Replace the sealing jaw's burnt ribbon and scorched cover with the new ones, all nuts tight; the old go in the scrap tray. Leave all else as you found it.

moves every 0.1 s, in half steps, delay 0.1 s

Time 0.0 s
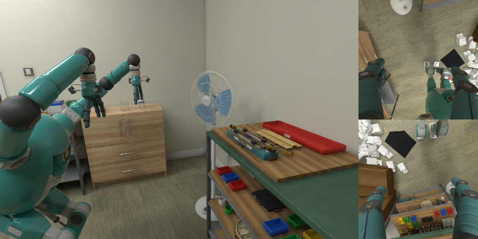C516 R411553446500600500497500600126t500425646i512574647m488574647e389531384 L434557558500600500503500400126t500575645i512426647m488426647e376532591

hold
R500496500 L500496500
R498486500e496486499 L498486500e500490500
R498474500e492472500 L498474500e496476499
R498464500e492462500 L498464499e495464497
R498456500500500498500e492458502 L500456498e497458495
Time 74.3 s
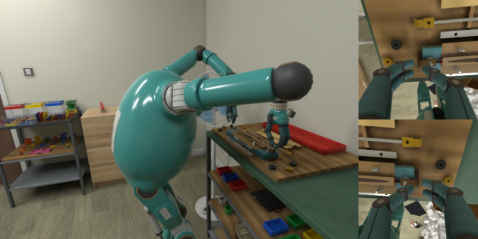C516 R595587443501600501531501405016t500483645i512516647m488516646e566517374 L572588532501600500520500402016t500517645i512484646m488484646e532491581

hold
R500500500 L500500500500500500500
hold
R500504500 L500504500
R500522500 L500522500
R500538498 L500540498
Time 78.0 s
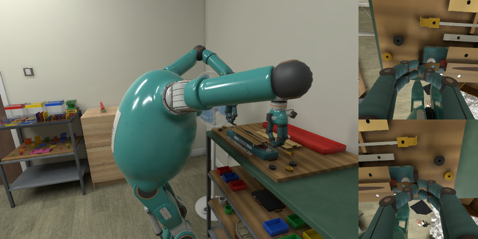C516 R594586443500600502525502403000t500493646i512506647m488506645e566516374 L572587531500600500525500403000t500508645i512494646m488494646e532491582

hold
Rm500497499 L499500502
R502500500
R504500501 L502500501e499494496
R519500503501500496500 L520500505501500498500
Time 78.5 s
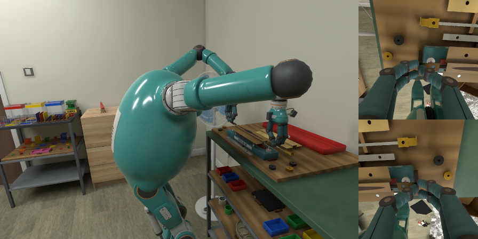C516 R594586443500600502525502403000t500493646i512506647m488506646e566515374 L572586531500600500525500403000t500508645i512494646m488494646e531491582

R541500508501500494500 L540500511502500493500
R563502515501500494500 L562502518502500491500
R579502520502500491500 L579502522502500491500
R590502521502500491500 L588502524502500493500
R594502522502500491500 L593502525502500491500e526524481
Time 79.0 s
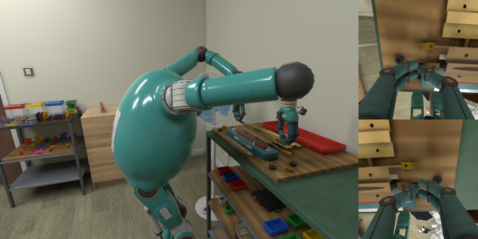C516 R612586448507600503525502403000t500493646i512506647m488506646e572518381 L590587536506600502525500403000t500508645i512494646m488494646e536495579

R594504522502500491500e530510546 L594504524502500491500e529526476
R594504522502500489500 L594504524502500491500e531534476
R596504524502500489500 L595504526502500491500e531536474
R594510522502500491500 L593510525502500491500
R596508522502500491500 L594508524504500491500
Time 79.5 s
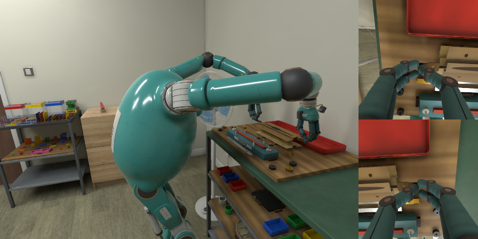C516 R638587454514599505525502403000t500493646i512506647m488506646e580522395 L615588543513599504525500403000t500508645i512494646m488494646e544504572

R594506522502500489500 L594508524503500489500
R588508522502500489500 L588510524502500489500
R581508519502500489500 L579508522502500491500
R563506513502500489500 L562506518504500491500
R543504508502500491500 L542506512504500491500
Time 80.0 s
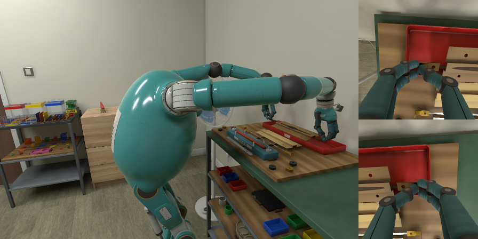C516 R658589460521598507525502403000t500493646i512506647m488506646e585527410 L636590548520598506525500403000t500508645i512494646m488494646e552517562

R524502504 L524500506
L509500504
hold
R501500498500500498500
hold
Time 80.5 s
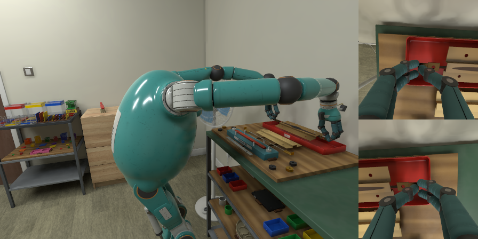C516 R663590461524597508525502403000t500493646i512506647m488506646e586529416 L640590549523597507525501403000t500508645i512494646m488494646e554521557

L500500502
R500506498 L500506502
R500512498 L500512502
R501522498 L500522502
R502528500 L500528502
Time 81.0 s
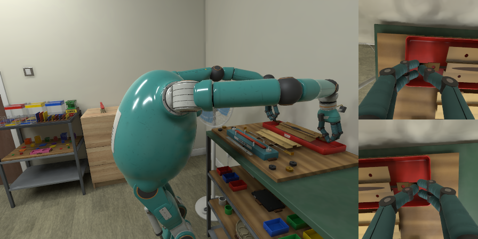C516 R663591461524597508525502403000t500493646i512506647m488506646e586529415 L640592549524597507525501403000t500508645i512494646m488494646e554522557

R500530500 L500532502
R500528498 L500530502
R501524498 L500524500
R501518498 L498518500
R500510498 L499510502
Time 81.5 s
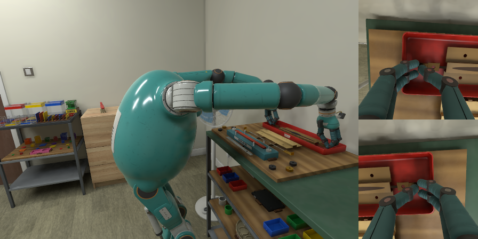C516 R663599461524597508524502403000t500493646i512506647m488506646e586533416 L640600549524597507525501403000t500508645i512494646m488494646e554527556

L500504502
Li500506497m500502499
hold
R500500500
hold
hold
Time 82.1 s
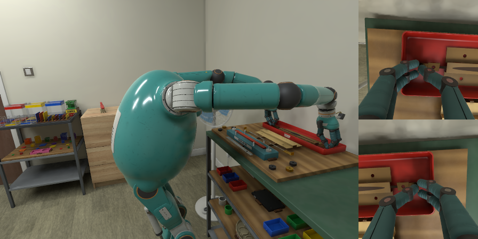C516 R663599461524597507524501403000t500493646i512506647m488506646e586533416 L640600549524597507525501403000t500508645i512494646m488495645e554527556

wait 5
Ri500492496m500498499
R502502500t500504498i500496498m500499500 Lt500496499i500503499m500501500
R502500500t500499500i500501500m500501500 L500496502t500501500i500499500m500499500
R502482500t500498500i500502500m500502500 L501478504t500502500i500498500m500498500
R500462498500498502500t500497500i500503500m500503500 L499460502498500500500t500503500i500497500m500497500
R483452496499498504500t500497500i500504500m500504500 L485452496497500505500t500503499i500496500m500496500
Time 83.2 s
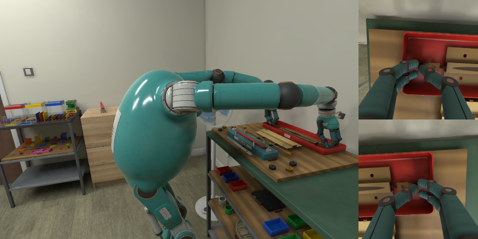C516 R663596461524597507525501403000t500490646i512508647m488507646e586531416 L640597550523597507525501403000t500510646i512492646m488493646e554524557

R463458493498500509500t500492499i500509500m500509500 L465456490498500509500t500507499i500493500m500493500
R438474484498500511500i500507500m500507501 L438472482498500511500m500493501
R417490479498500511500t500495500 L417490479497500511500
R406500478497500511500t500499500 L406500476497500511500i500497501
R406500478497500511500m500501500 L407500475497500511500t500500501
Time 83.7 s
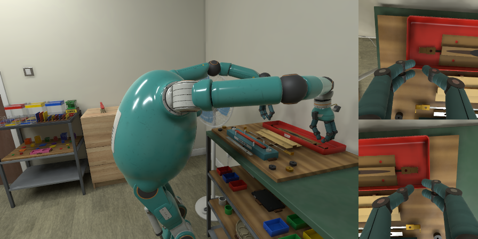C516 R647589457516599505525501403016t500482646i512516647m488515647e583525401 L625589546516599505526501403015t500517645i512485646m488486646e547510569

R408502477499500513500 L406502476497500511500m500499500e470458536
R410502477499500513500 L407502475497502511500m500499500e470460530
R410504479497500513500 L412502476497502511500
R419508481497500513500 L419508481497500513500
R450518488497500511500 L447518486497500513500
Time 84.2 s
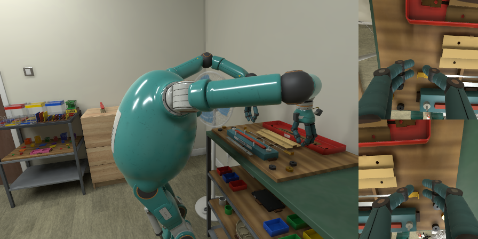C516 R624589451507600503525501403016t500483646i512516647m488516646e577522388 L602590540507600502525500403016t500517646i512484647m488485647e541502577

R478528493498500511500 L478528493497500511500
R493522498 L493522498
R500508500499500502500
hold
hold
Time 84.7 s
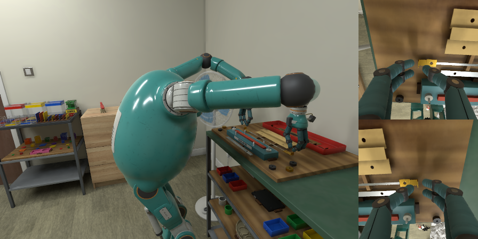C516 R617593449500600502525501403016t500483646i512516647m488516646e576524386 L594594538500600500525500403016t500517646i512484647m488484647e541503578

R500522500 L502524500
R500540500e503510503 L502542500
R500532500 L500532500
L500508500500500500500
L498500500
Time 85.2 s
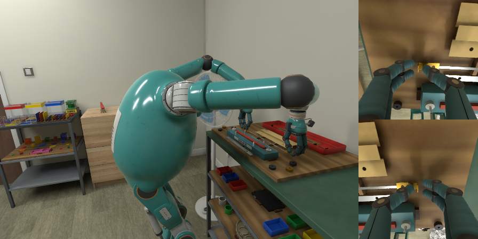C516 R617599449500600501525501403016t500483646i512516647m488516646e577525387 L595600537500600500525500403016t500517646i512484647m488484647e542506578

hold
hold
hold
Rt500505500i500494500m500495500 Lt500494500i500505500m500505500
hold
Rt500505500i500494500 Lt500494500i500506500m500505500
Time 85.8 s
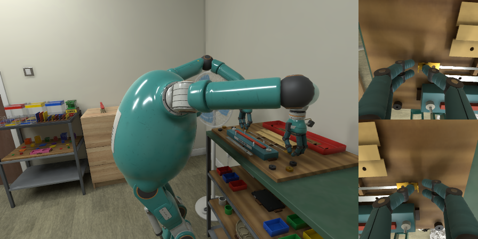C516 R617599449500600501525501403010t500486646i512513647m488513647e577525387 L594600537500600500525500403009t500513646i512487647m488487647e542506578

Rt500505500i500494500m500495500 Lt500494500i500506500m500505500
Rt500505500i500494500m500495500 Lt500494500i500506500m500505500
Rt500505500i500494499m500495500 Li500506500m500505500
Rt500501500m500495500 Lt500498499i500501499m500501499
Rt500503498m500499499 Lt500495497i500503498m500502498
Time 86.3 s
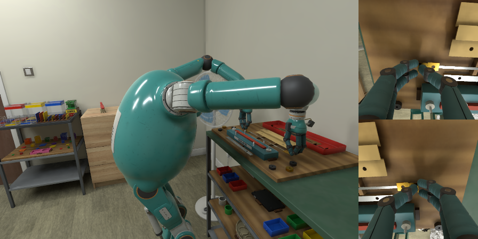C516 R617599449500600501525501403000t500491646i512506647m488507647e577525386 L594600537500600500525500403000t500508647i512493648m488493647e542506578

Rt500506497i500495498m500497498 Lt500492496i500505497m500504498
Rt500509495i500494497m500496497 Lt500491495i500507497m500505498
Rt500509496
R500498500i500494497m500496498 L500498502
R500494500 L500494502
R500486500 L500486500
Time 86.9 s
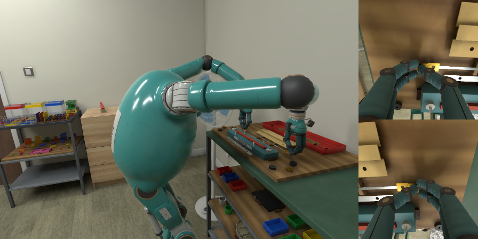C516 R617599449500600501525501403000t500492645i512505646m488506646e577525387 L594600538500600500525500403000t500507645i512493646m488494646e542506578

R498476499t500507497i500496498m500497499 L498476499
R491468496t500506498i500497499m500498499 L491468498
R482464494 L481464497
R469466491m500497499 L467466492e481468507
R456472488t500507497i500495498m500496499 L454472489e479466507
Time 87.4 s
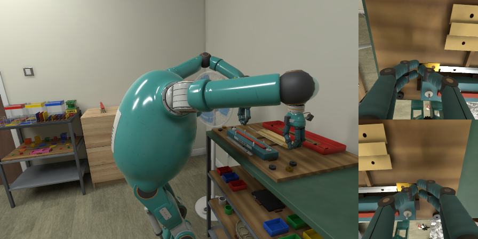C516 R614591448500600501525501403000t500492645i512505646m488507646e575522385 L591592537500600500525500403000t500507645i512494646m488494646e540502579

R445482485t500506497i500496498m500497499 L443482487e477466508
R436492483t500507497i500495498m500496498 L437492485e479478513
R440496484t500508496m500496498 L441496486e481482513
R450504488i500495498m500495498 L450504488e487488507
R465504490 L465502492
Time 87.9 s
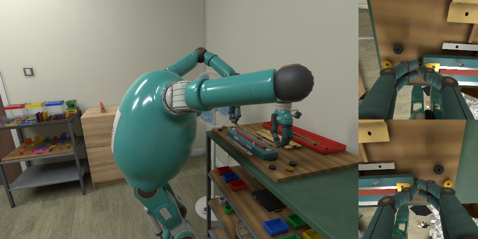C516 R598588444501600501525501403000t500492645i512505646m488506646e569518376 L576589533500600500525500403000t500508645i512494646m488494646e534494582

R480504493 L478504495
R491502496t500507497m500496499 L489504498
Rt500508497
R500502500m500496498
Rt500509496
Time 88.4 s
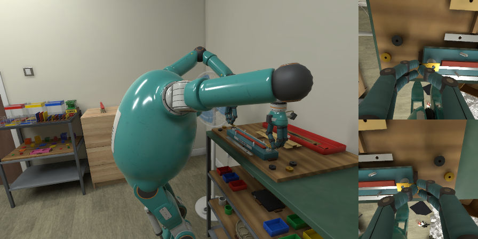C516 R594588443500600501525501403000t500492645i512504646m488506646e566517374 L572589531500600500525500403000t500508645i512494646m488494646e532493582

L500500500
hold
R502502500 L500502500
R502506500 L500504500
R502508500t500507497i500496498 L500506500
R500508498t500506498i500497499m500497499 L500508500
R500508498 L500508500
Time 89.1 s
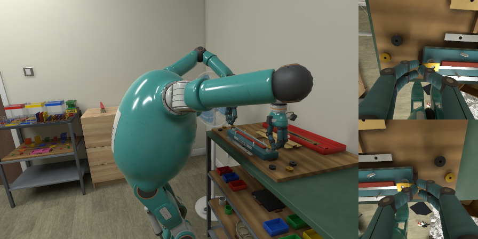C516 R594590443500600501525501403000t500492645i512505646m488506646e567518374 L572590531500600500525500403000t500508645i512494646m488494646e533494582

R500506500 L500506500
Rt500507497
Ri500495498m500496498
Rt500506497i500496498m500497499
hold
R500504500 L500504500
R500508500 L500508500
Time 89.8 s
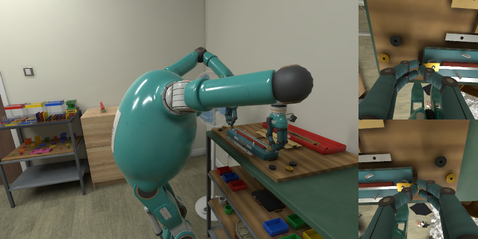C516 R594591443500600501525501403000t500492645i512505646m488507646e567519374 L572591531500600500525500403000t500508645i512494646m488494646e533494582

R500510500 L500510500
R502508500 L500508500
hold
R500502498
hold
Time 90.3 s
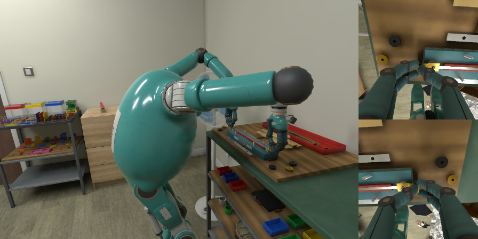C516 R594593443500600501525501403000t500492645i512505646m488507646e567519374 L572593531500600500525500403000t500508645i512494646m488494646e534495582

hold
Rt500507497m500496498
Rt500508497i500495498m500495498
hold
Rt500508496 L498500500
Rm500495498
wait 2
Rt500504498i500497499m500497499 Lt500496498i500503498m500502499
R500500500t500500501i500501500m500500501 L500498502t500499500i500501500m500501500
Rt500499500i500502500m500502500 Lt500501500i500498500m500498500
R500496500500498500500t500497500i500503500m500503500 L500496500500494500500t500503500i500497500m500497500
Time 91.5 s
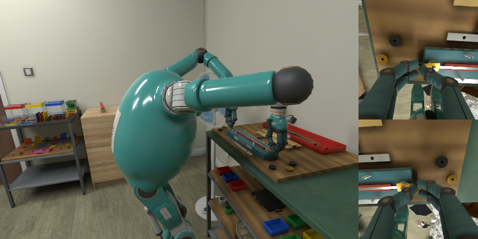C516 R594592443500600501525501403000t500491645i512506647m488507647e567519374 L572593531500600500525500403000t500509646i512493646m488494646e534495582

R500482500500490500500t500496500i500504500m500504500 L500480500500470500500t500504499i500496500m500495500
R501468496502482500500t500492500i500510500m500508500 L499468504500446500500t500508499i500491500m500491500
R506474474500478500500t500484500i500517500m500516500 L494476526500436500500t500516500i500484501m500484501e476472510
R514492449500476500500t500484500i500518500m500517500 L489494554500434500500t500516501i500483501m500483501e465482525
R520500431500476500500 L485500574500434500500i500487500e458492539
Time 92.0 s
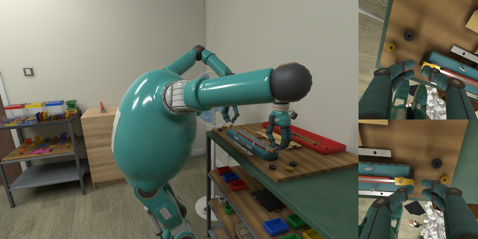C516 R595587439501600501538501408021t500479646i512518646m488518646e565517372 L571588536500600500561500421022t500520645i512482647m488482646e530491583

R520508423500476500500 L481508581500434502500e455498544
R517518434500478500500 L484518570500434500500e465512542
R511536452500478500500 L488538550500434500500e482526535
R508542475500476500500 L495544528500432500500e502526516
R502538493500478500500 L500538510500438502500e513528509
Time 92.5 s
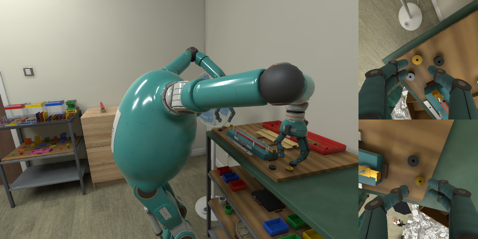C516 R600593422500600502558501418040t500471646i512528647m488528646e556517364 L566594553500600499596500474039t500529646i512472646m488472647e521492594

R500520500500486500500 L502520500502464500500e508518506
L500508498502486500500e502508501
L500498500500498500500
hold
hold
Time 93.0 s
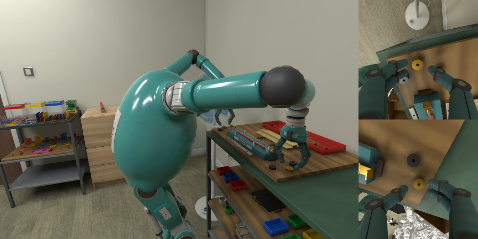C516 R600597422500600502565501424040t500471646i512528647m488528646e556518363 L567598554500600500600500497040t500529646i512472646m488472647e522496595

R500510500t500504500i500496500m500496500 L500510500t500495500i500504500m500505500
R500520500t500505500i500495500m500495500 L500520498t500494500i500505500
R500522500500498500500t500505500 L500524498500496500500t500494500m500505500
R502520500500494498500t500505500i500495500m500495500 L500520500500494500500t500494500i500505500m500505500
R500516500500492498500t500505500i500495500m500495500 L500514502500492500500t500494500i500505500m500505500
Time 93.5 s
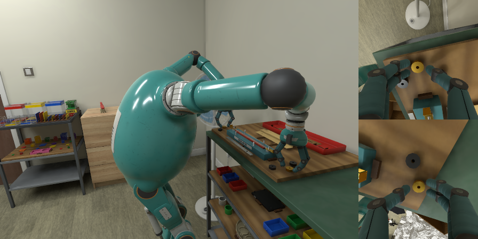C516 R600601422501600501566501425029t500476646i512523647m488523646e557520364 L567602553499600500600501499028t500522646i512477646m488478647e524499595

R498508500500492500500t500505500i500495500m500495500 L500508500500492500500t500494500i500505500m500505500
R500502500500492500500t500505500i500495500m500495500 L500504500500492500500t500494500i500505500m500505500
R502502500500492500500t500505500i500495500m500495500 L500502500500492500500t500499500i500505500m500506500
R500500500500492500500t500500499i500499500m500498500 L500500500500492500500t500498499i500501500m500502499
R500500500500492500500t500506498i500496499m500496499 L500502500500492500500t500492497i500504499m500505498
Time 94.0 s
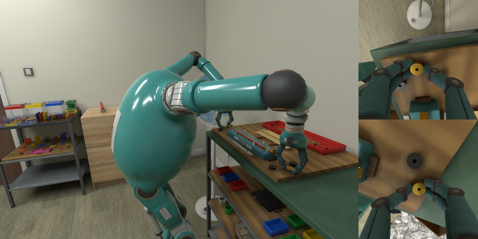C516 R600602422501600502571501430020t500481646i512518647m488518647e557521364 L567603553500600500600500506019t500518646i512482647m488482647e525499595

R500502500500492500500t500512495i500492497m500492497 L500502500500492500500t500485494i500508497m500509496
R500500500500492500500t500517493i500488495m500488495 L500500500500492500500t500482492i500511495m500512495
R500494500500492500500 L500494500500492500500
R500486500500486500500t500516494i500488496m500488496 L500486500500488500500t500484493i500512495m500513495
R500470500500452500500i500488496 L500470500500458500500i500512496
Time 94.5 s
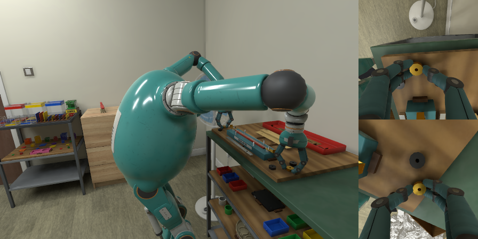C516 R600602422501600501577501436018t500482645i512517646m488517646e557521364 L567603554500600500599500514016t500515645i512482646m488483646e524499595

R500456502500416500500 L500456500500424500500e485468496
R498438509500400500500e496490499 L502438493500410500500e481456488
R495432520500398500500e499478504 L505432478500408500500e487454479
R484458553500396500500e522486521 L510456442500408502500e519460452
R479478590500396500500e544498539 L523480408500408500500
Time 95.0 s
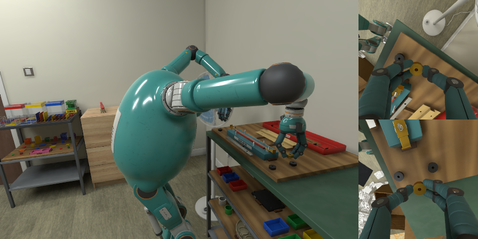C516 R598586428501600502597499522018t500483645i512517646m488517647e558516365 L568588547500600500557500582016t500515645i512482646m488483646e522487589

R473502601498396500500 L526500395500408502500
R477504598500398500500 L525504399500410500500
R481510575502414500500 L518508423500422498500
R484514545502434500500 L509514454500440500500
R493510520500464500500 L503510481498466500500
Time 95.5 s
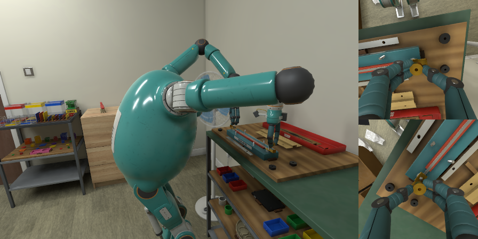C516 R592588450500600502548498588018t500483645i512517646m488517647e570520378 L574589525500600500486500599016t500515645i512482646m488483646e535483567

R498504507 L502504493
hold
hold
R500500500
hold
R500500500 L499500502
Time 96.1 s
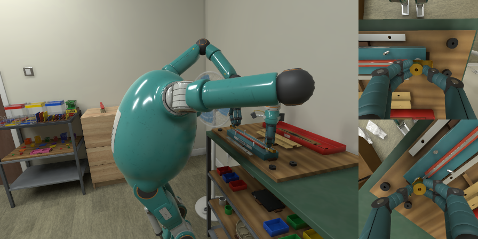C516 R592589451500600501543499590018t500483645i512517646m488517647e571521379 L574590524500600499481501598016t500515645i512482646m488483646e535483566

R498500499 L499500504
R497500497
L499500502
hold
hold
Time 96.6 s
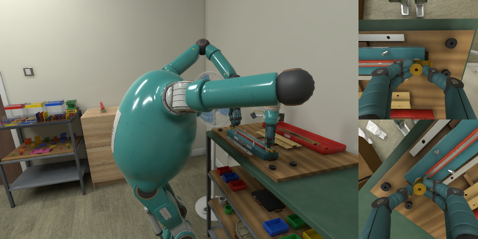C516 R592589450500600501543499590018t500483645i512517646m488517647e571521378 L574590524500600499481501598016t500515645i512482646m488483646e535483567

hold
hold
hold
R498500500
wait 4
R502502500t500515494m500487495 L501500498
R502506500 L501504498
R500508500500504500500 L500508500500508500500
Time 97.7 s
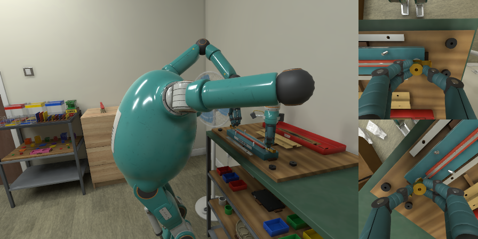C516 R592589450500600501543499590018t500483645i512517646m488517646e571521378 L574590524500600499481501598016t500515645i512482646m488483646e535483566

R498510500500524500500 L500510500500548500500
R498510500500546500500 L502510500500590500500
R498508500500556500500e500496502 L502508500500610500500
R498504500500558500500 L502504500500614500500t500485494i500513495
R498500500500558500500 L501502498500614500500
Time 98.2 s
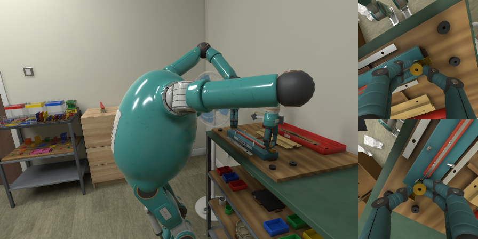C516 R591592451500600501571499570018t500483645i512517646m488517646e571521379 L574592524500600500547500588016t500515645i512483646m488483646e537490572

R498500500500554500500 L501502498500606500500e504520516
R500500500500534500500 L500500500500566500500
L500498500
hold
hold
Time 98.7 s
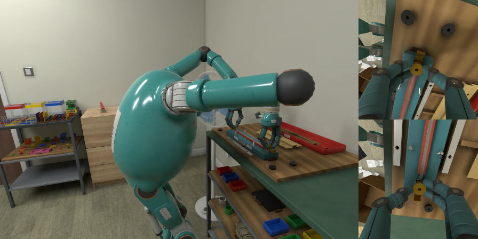C516 R591592451501600502590499544018t500483645i512517646m488517646e571521379 L575593524500600500589500545016t500516645i512483646m488483646e538493574

R503500528t500507498i500494498m500493498 L497498470t500492497i500506498m500507498
R500500551t500501500i500500501m500499500 L497498447t500501500i500501500m500501500
R484498535t500499499i500505501m500502500 L517498459t500499499i500498500m500495501
R469500491t500497500 L532500503t500500499m500494502
R488500451i500504500 L509500545t500504500i500498501m500496501
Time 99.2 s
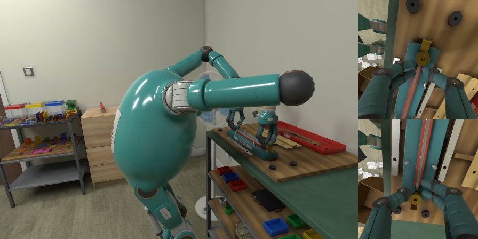C516 R590592457500600501590499544014t500484645i512515646m488515646e575522384 L576593518500600500589500545014t500516645i512485645m488486646e541494569

R523500433 L475500568i500501500
R542502455499502502500m500491498 L456502548
R543504498e509496512 L457502502i500507499
R513502546i500495499m500498500e531502542 L489500453i500502500
R477498567i500498500e535508549 L525500432
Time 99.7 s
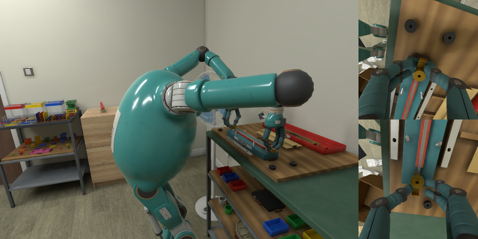C516 R595592449500600502590499544022t500480645i512520647m488519646e570521378 L571593526500600500589500545023t500521645i512482646m488480647e536492577

R458500547e516502525 L542502453t500492499i500499500
R460498497t500507499 L542500502t500491498
R488500451t500502500 L509498547t500498500
R520502431t500500501 L473502568
R540502455t500499500 L458502545i500508498
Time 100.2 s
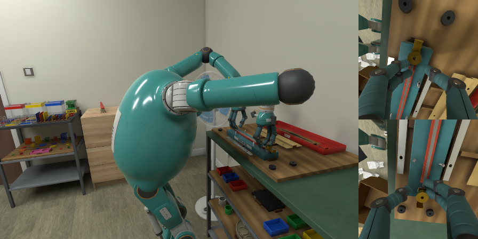C516 R588592453501600502590498545025t500481645i512519647m488526648e572521380 L578592521499600500589501545024t500519645i512474648m488481647e540495572

R543504500m500493498 L457502502i500506499
R513502546i500494498m500498499 L489500453i500502500e516492465
R477498567i500498500 L525500432e534500438
R460498545 L541500451t500493498i500499500
R460498495t500507498i500501500 L542500502t500492498
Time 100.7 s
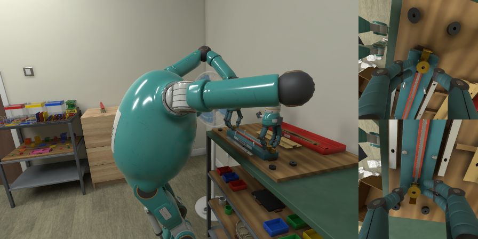C516 R591592457500600501590499544024t500477646i512518647m488518646e575522384 L574593518500600500589500545025t500523646i512482647m488481647e541493569

R488502451t500502500 L509502547t500498499
R523500433m500499500 L475500568
R540502455m500492499 L458500545i500508498
R543502498t500499500i500495499m500494499e509496512 L457502502i500507499
R513502546i500494499m500498500 L489502453i500502500
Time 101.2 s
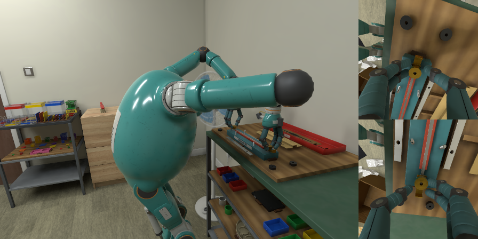C516 R593592448501600502590499544025t500480646i512524647m488521647e569521376 L573593527500600500589500545025t500520645i512479647m488477648e536493577

R478500569i500498500 L525500432
R460500547t500507498 L541500451t500493499
R459500493t500507498 L540502503t500493499
R486500452t500502500 L509500547t500498500
R523500433 L475500568
